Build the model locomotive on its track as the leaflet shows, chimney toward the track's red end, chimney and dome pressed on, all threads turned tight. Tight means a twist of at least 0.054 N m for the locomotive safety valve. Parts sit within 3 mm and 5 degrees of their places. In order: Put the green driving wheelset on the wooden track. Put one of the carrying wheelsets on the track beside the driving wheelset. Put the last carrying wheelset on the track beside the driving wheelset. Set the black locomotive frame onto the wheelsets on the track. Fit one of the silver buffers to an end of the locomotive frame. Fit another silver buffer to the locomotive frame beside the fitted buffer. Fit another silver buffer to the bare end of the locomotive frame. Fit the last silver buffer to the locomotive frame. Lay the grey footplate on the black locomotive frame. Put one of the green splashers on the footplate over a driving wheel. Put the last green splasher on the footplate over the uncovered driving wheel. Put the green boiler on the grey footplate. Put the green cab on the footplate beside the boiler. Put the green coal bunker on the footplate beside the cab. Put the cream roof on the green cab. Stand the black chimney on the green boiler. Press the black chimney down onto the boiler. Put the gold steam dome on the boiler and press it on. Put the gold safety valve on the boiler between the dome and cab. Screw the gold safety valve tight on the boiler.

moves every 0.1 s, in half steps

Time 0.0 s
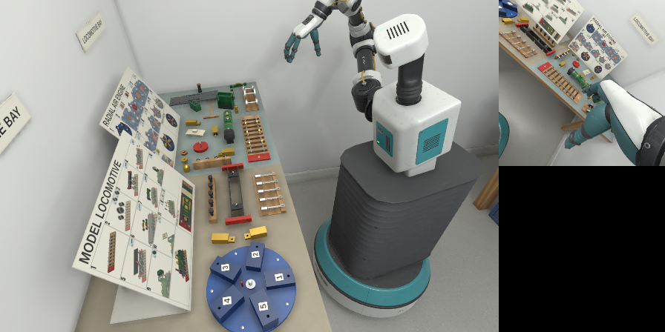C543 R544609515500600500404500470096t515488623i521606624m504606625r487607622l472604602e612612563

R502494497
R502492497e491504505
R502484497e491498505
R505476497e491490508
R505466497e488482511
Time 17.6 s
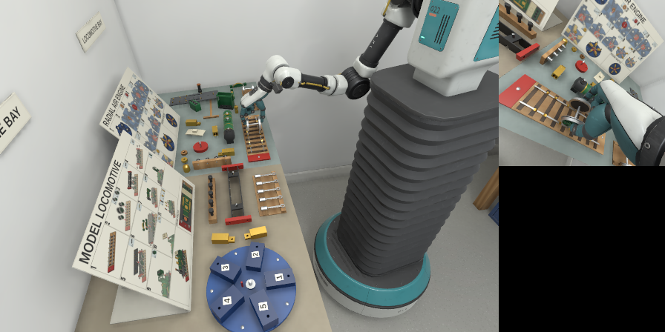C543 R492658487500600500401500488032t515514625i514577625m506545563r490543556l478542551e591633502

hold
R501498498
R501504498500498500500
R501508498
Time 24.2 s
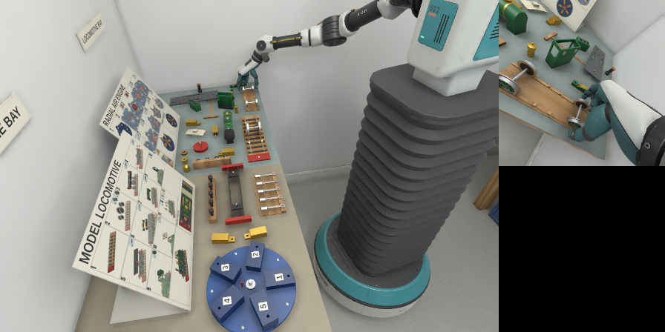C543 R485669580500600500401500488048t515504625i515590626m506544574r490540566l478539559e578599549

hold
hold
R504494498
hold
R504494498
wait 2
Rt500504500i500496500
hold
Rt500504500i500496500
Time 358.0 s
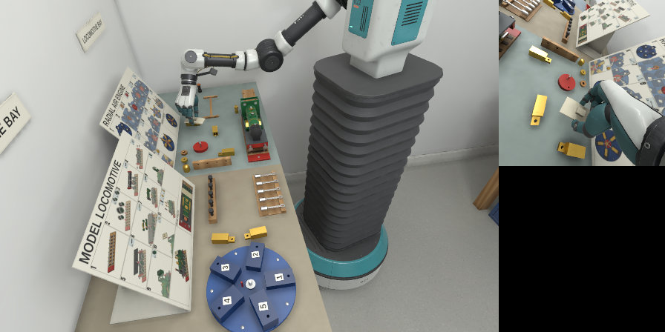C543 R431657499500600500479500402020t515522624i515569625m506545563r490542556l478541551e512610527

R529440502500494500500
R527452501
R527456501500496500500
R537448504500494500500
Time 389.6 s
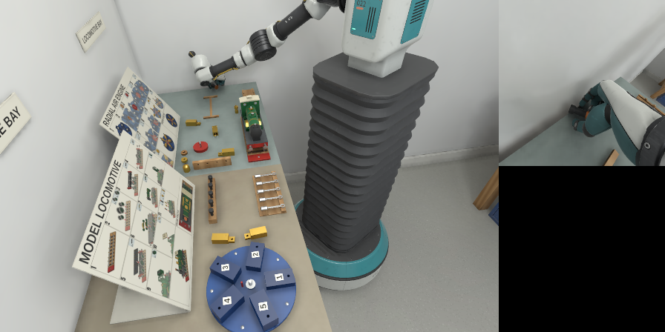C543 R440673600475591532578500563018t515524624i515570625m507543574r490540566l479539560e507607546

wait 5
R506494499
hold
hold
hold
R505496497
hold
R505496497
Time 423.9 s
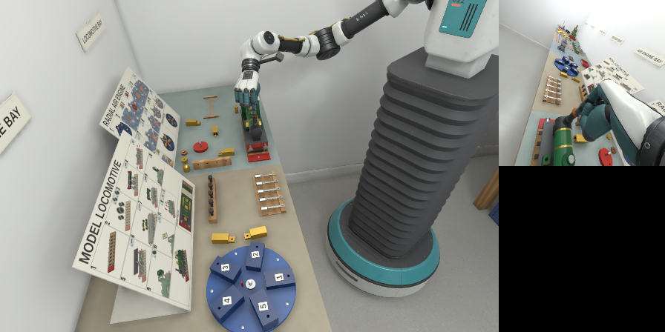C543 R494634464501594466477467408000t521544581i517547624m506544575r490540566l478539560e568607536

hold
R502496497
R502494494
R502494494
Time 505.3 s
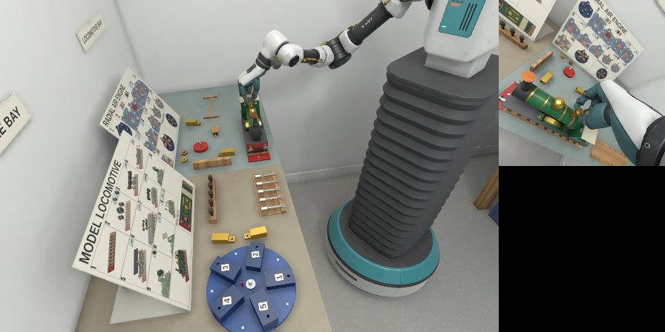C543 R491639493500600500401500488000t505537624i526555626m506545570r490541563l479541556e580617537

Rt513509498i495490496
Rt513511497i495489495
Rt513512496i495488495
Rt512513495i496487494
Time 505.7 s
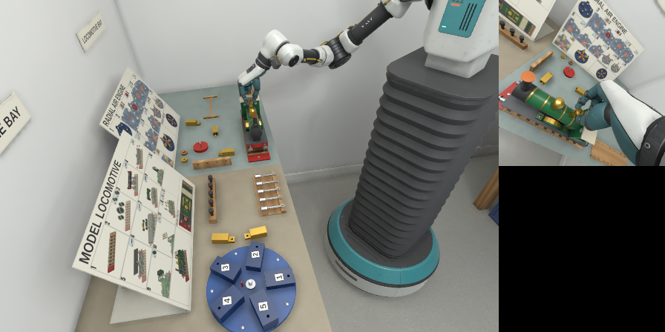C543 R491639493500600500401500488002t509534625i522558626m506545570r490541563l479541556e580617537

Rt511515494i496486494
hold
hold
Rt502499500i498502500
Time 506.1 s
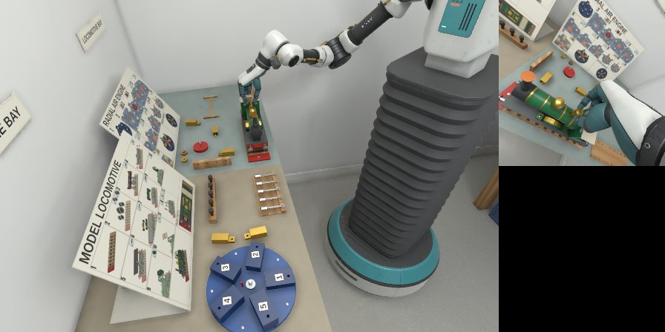C543 R491639493500600500401500488005t515532625i516559626m506545570r490541563l479541556e580617537

Rt501496500i499505500
Ri499505500
Rt497497499i503503499
Rt491500500i508500500
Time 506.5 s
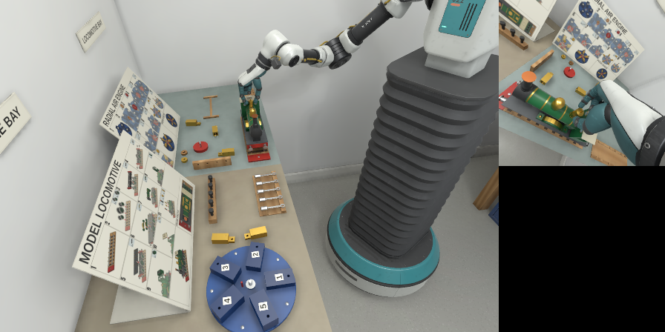C543 R491639493500600500401500487011t514528624i517564625m506545570r490541563l479541556e580617537

Rt487504500i512496500
Rt488507500i511494500
Rt496509499i505492499
Rt505512499i497489498
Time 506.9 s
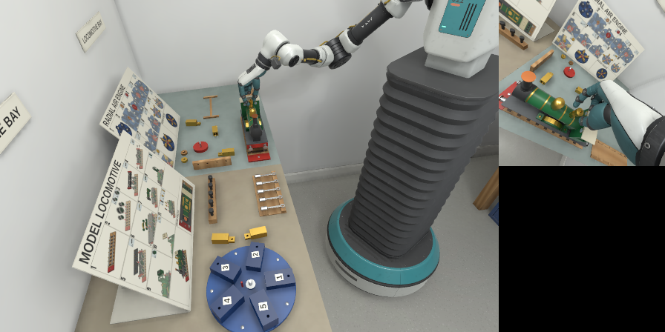C543 R491639493500600500401500487001t502536624i528557625m506545570r490541563l479541556e580617537

Rt511514498i493485496
Rt513509499i494489497
Ri495490496
Rt513509498
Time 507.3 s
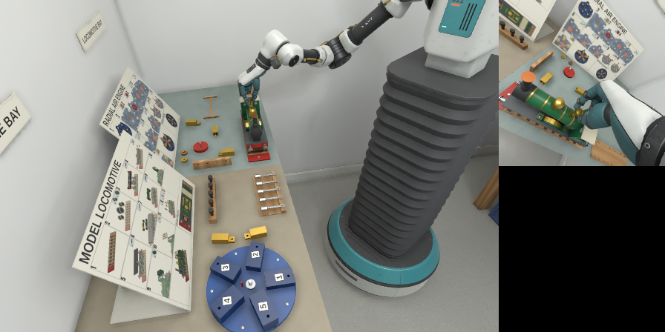C543 R491639493500600500401500487000t506536625i524556626m506545570r490541563l479541556e580617537

Rt512511497i495489495
Rt512512496
Rt512513495i496488494
Rt511515494i497487494
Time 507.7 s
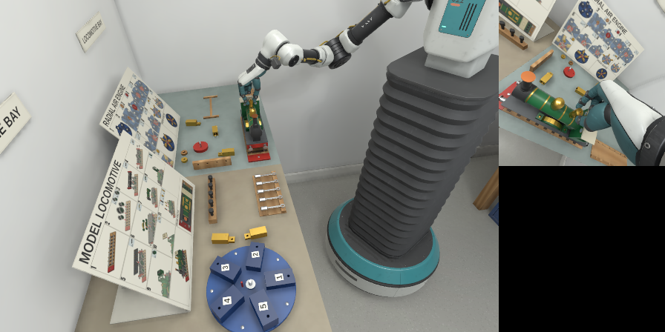C543 R491639493500600500401500488004t511533625i520559626m506545570r490541563l479541556e580617537

Ri498486494
hold
Rt503516495i501485495
Rt502509497i500492497
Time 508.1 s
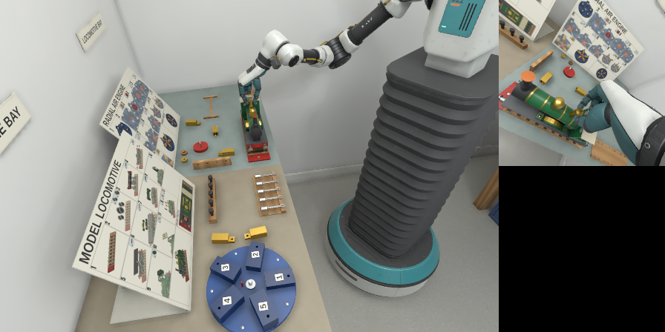C543 R491639493500600500401500487005t514532625i516560626m506545570r490541563l479541556e580617537

Rt502499499i499501499
Rt502495500i499505500
hold
hold
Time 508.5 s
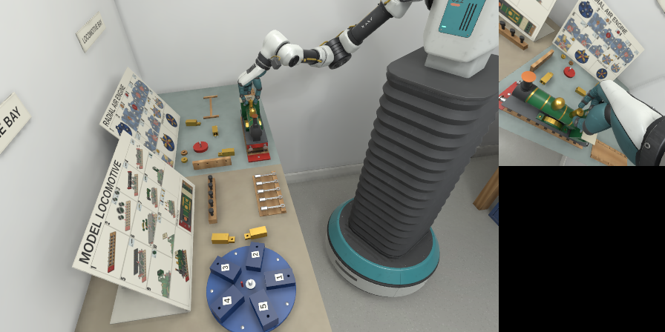C543 R491639493500600500401500487011t516528624i515564626m506545570r490541563l479541556e580617537

Rt499499500
hold
Rt500501500
Ri500501500m500499503r500500502l500499501
Rm500499504r500499503l500500502
Rt500503500i500497500m500499504l500499504
Rt499505500i500494500r500500502l500499503
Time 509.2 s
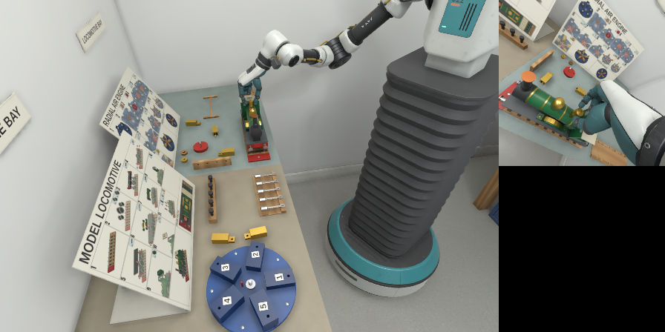C543 R491639493500600500401500488010t516529624i515565626m507544573r490540565l479540558e580617537

Rt499505500
Rt499500500i501494500
Rt501504499i501496499
Rt501508497i502492497m500500498r500500498l500500498
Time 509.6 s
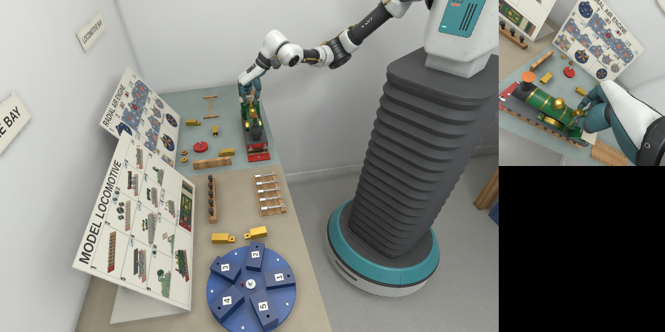C543 R491639493500600500401500488006t515531625i516560626m506544574r490540566l479539560e580617537

Rt501513496i502488495m500500497r500500497l501500497
hold
Rm500500497r500500497l501501497
Rm500500497r500500497
Rm500500497l500500498
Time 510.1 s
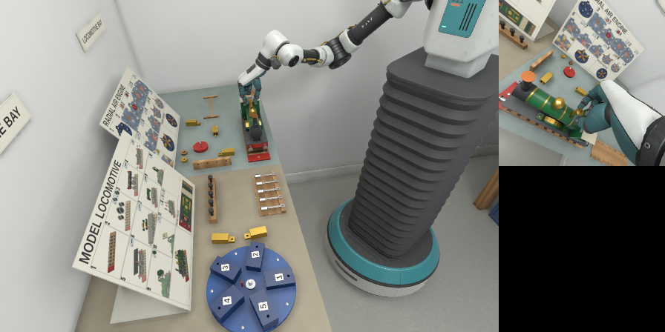C543 R491639493500600500401500488005t515532624i516560625m507544570r490540562l479540556e580617537

Rm500500497r500500497l500500498
hold
Rt501512497m500500497r500500497l500501498
hold
Rm500500497r499501498l500501498
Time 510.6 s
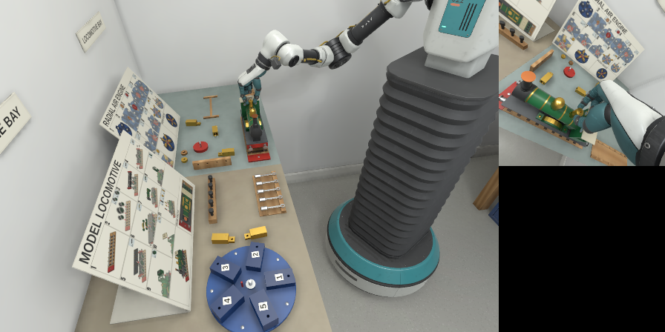C543 R491639493500600500401500488005t515532624i516560625m507544565r490540558l479541552e580617537

hold
Rm500501497
Rr500501499l500501499
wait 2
Rt501509497i501491497m500500501r500500501l500500501
Rt500498500i500502500m500500502r500499502l500499502
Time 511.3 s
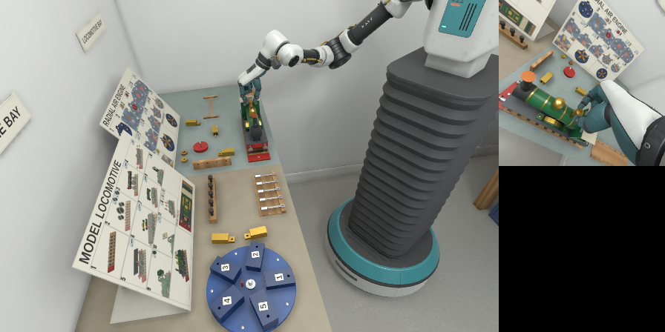C543 R491639493500600500401500488005t515532624i516560625m507545563r490541557l478542552e580617537

Rt499495500i501505500m500500503r500499503
Rt496496500i505504500r500499503l501499502
Rt491500500i509500500m500499503
Rt488505500i511496500r500500502l501500502
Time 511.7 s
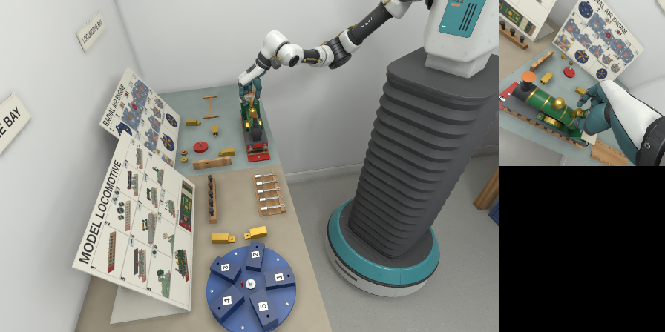C543 R491639493500600500401500487010t509529624i523563626m507545566r490540560l479541554e580617537

Rt489507500i509494500
Rt496508500i503493499m500500501r500500502
Rt505510499i497490498l500500501
Rt510512498i493487496m500500501
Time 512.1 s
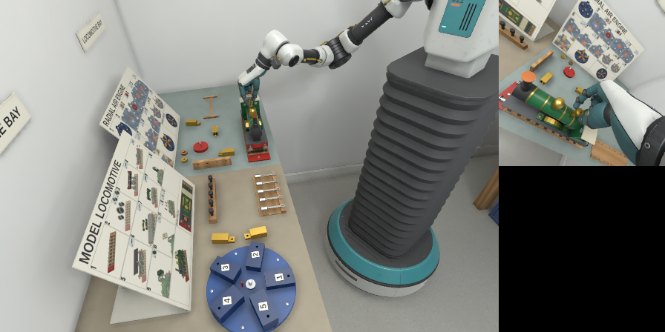C543 R491639493500600500401500488000t504537624i527555625m507544568r490540562l479541555e580617537

Rt512508499i495491497
Rm500500501
Ri496492497r500500501
Rt511508498
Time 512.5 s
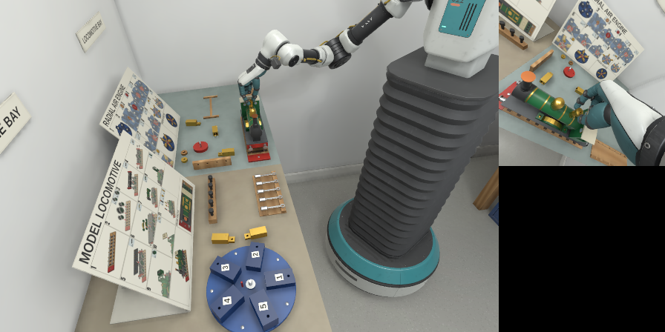C543 R491639493500600500401500487000t506536625i524556625m507544569r490540563l478541556e580617537

Rt511509497i495491496l500500501
Rt512510496i495490495m500500501
hold
Rt511512496i496489496
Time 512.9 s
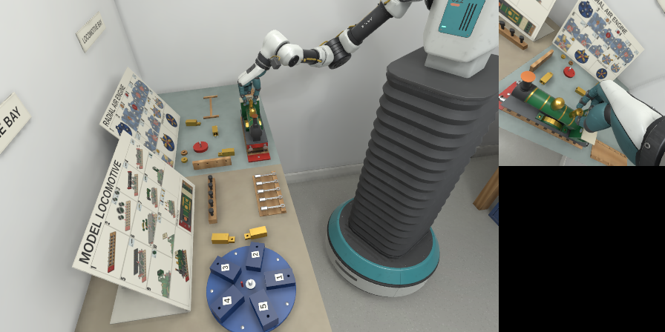C543 R491639493500600500401500487004t512532625i519559625m507544569r490540563l478541557e580617537

hold
Rt504500499i498501500
Rt502497500i500503500
Rt501496500i499505500
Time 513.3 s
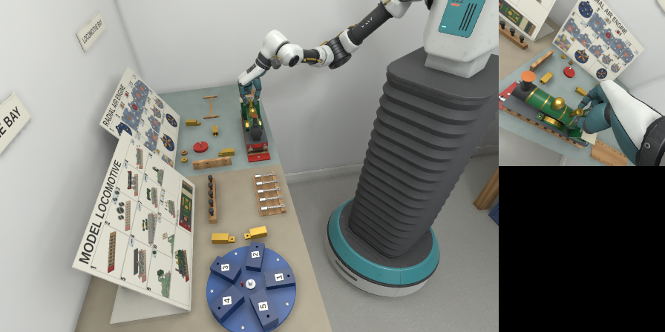C543 R491639493500600500401500487008t516530625i516562626m507545570r490540563l478541557e580617537

Rt498497500i502503500
Rt492499500i507501500
Rt488503500i512497500
Rt487506500i512494500
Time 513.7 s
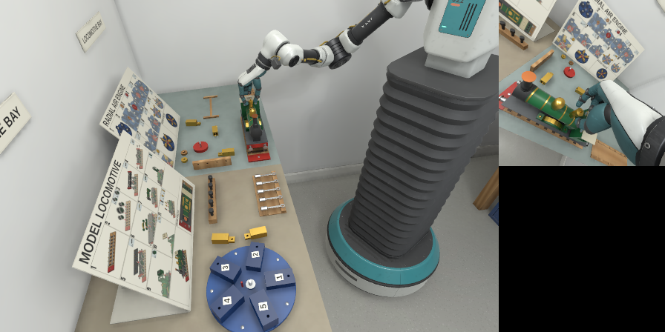C543 R491639493500600500401500487009t507529625i525562626m507545570r490540563l478541557e580617537

Rt493508500i507493500
Rt501510499i499491498
Rt508512498i494488496
Rt510512498i493488496
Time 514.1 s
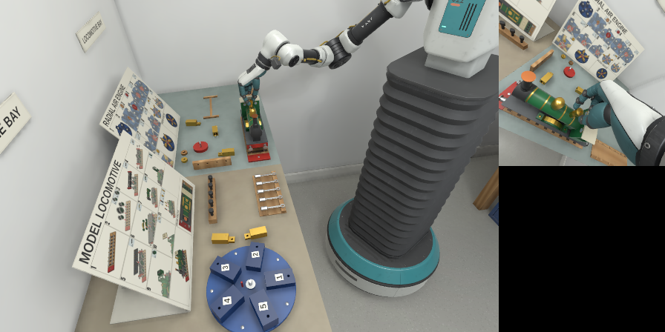C543 R491639493500600500401500488000t504537624i526555625m507545570r490540563l478541557e580617537

Rt511507499i496492497
Ri496492497
Rt512507498i496492496
Ri495492496
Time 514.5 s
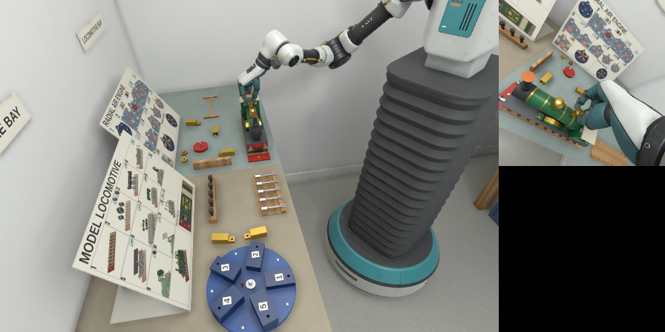C543 R491639493500600500401500487001t507535625i524556625m507545570r490540563l478541557e580617537

Rt512510497i495491496
Rt511511496i495490496
Rt510512496i496489496
hold
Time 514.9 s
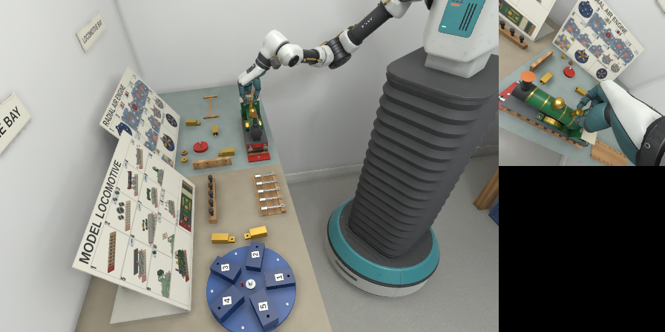C543 R491639493500600500401500487005t514532625i517559626m507545570r490540563l478541557e580617537

Rt507514496
Rt502499500i498502500
Rt502496500i499505500
Rt500496500
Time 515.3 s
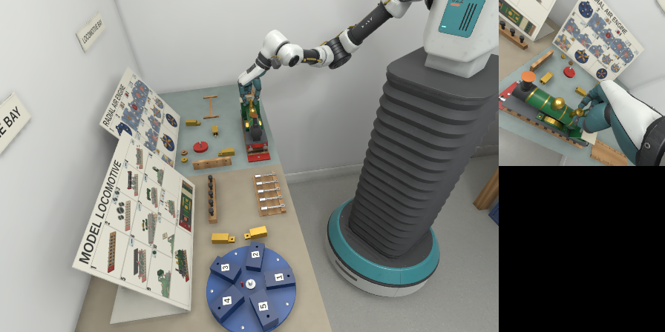C543 R491639493500600500401500487008t516530625i515562626m507545570r490540563l478541557e580617537

Rt495498499i505503499
Rt489501500i510499500
Rt487505499i513495500
Rt490507500i509493500
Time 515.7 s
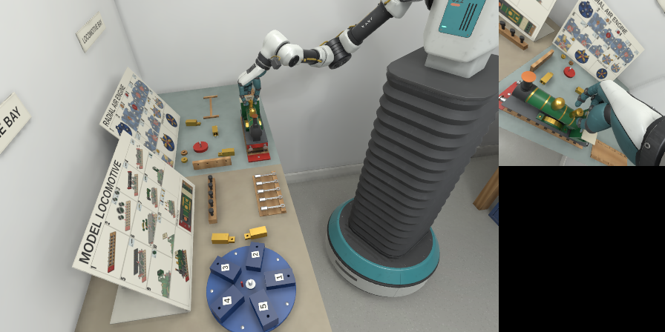C543 R491639493500600500401500487007t505531625i527561626m507545570r490540563l478541557e580617537

Rt498509499i502492499
Rt506511499i496489497
Rt510512498i493487496
Rt511507499i495491497
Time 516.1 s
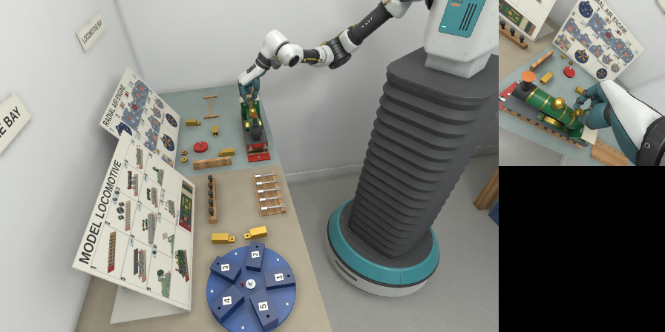C543 R491639493500600500401500488000t504537624i526555625m507545570r490540563l478541557e580617537

Ri496492497
Rt511507499i496492497
Rt511509498i495492496
Rt511509497
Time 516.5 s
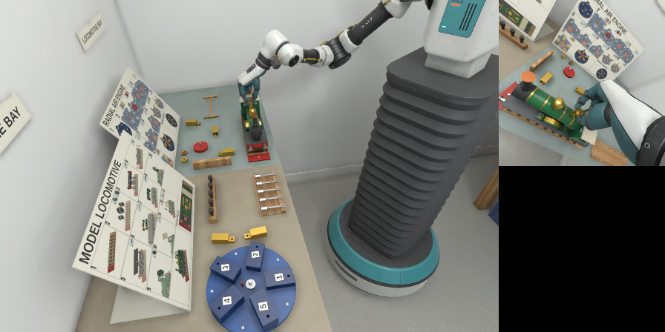C543 R491639493500600500401500487001t507534625i523557626m507545570r490540563l478541557e580617537

Rt511511496i495490495
Rt510512496i496489496
Rt510513496
hold
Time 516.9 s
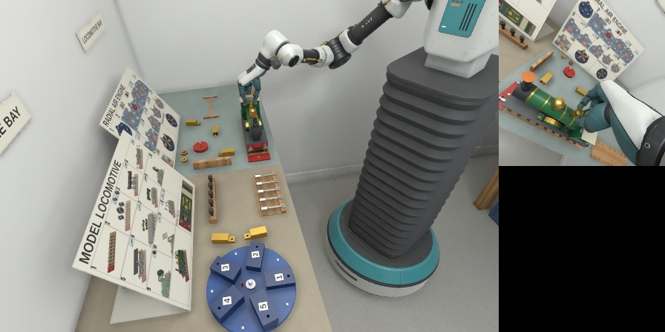C543 R491639493500600500401500487004t511532625i517559626m507545570r490540563l478541557e580617537

Rt506499500i499501500
Rt505496500i498504500
Rt504495500i498505500
Rt498497500i502503500
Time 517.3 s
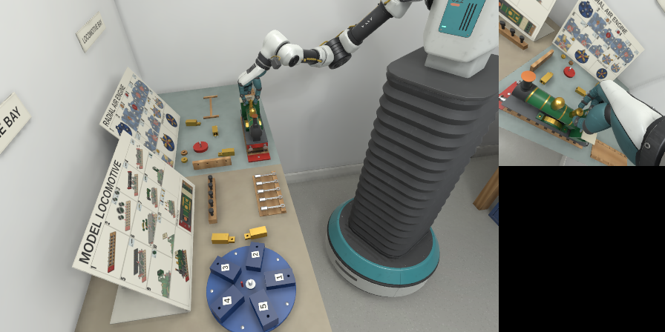C543 R491639493500600500401500487010t516528625i515563626m507545570r490540563l478541557e580617537

Rt491500500i508500500
Rt487504500i512496500
Rt488507500i512494500
Rt495508499i506493499
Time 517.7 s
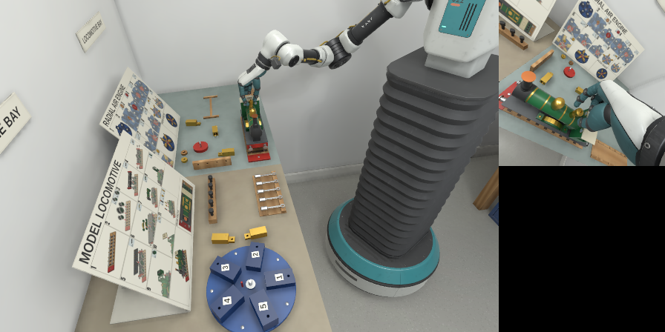C543 R491639493500600500401500487005t502532625i528560626m507545570r490540563l478541557e580617537

Rt503510499i498491498
Rt509512498i493488496
Rt511508499
Rt511507499i496492497
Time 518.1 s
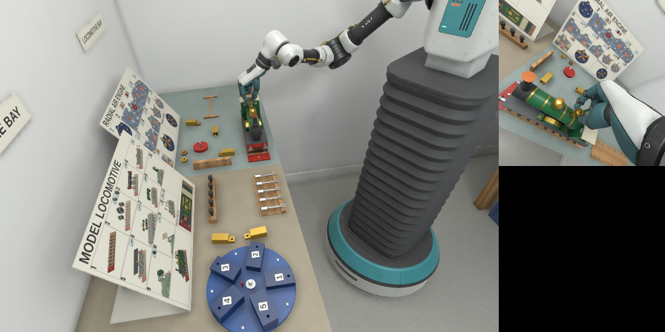C543 R491639493500600500401500487000t505536624i525555625m507545570r490540563l478541557e580617537

hold
Rt511508498i496492497
Rt512509497i495492496
Ri495491496
Rt513510497i495491496
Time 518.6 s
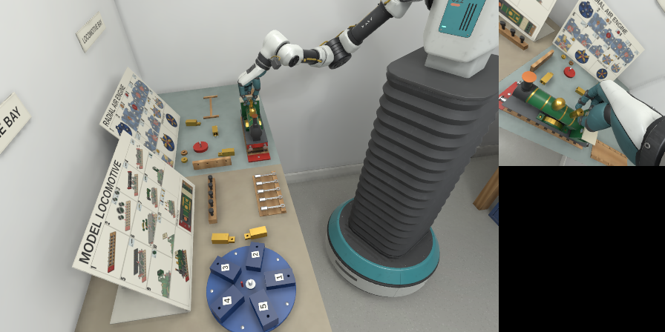C543 R491639493500600500401500487001t506535624i521557625m507545570r490540563l478541557e580617537

Rt514511497i496490496
hold
Rt510499500i497502500
Rt509497500i498504500
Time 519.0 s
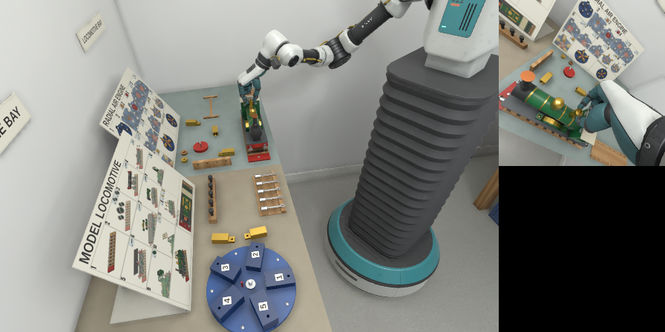C543 R491639493500600501401500487005t511532624i516560625m507545570r490540563l478541557e580617537

Rt507495500i499506500
Rt502497500i501504500
Rt495499500i506502500
Rt489503500i511498500
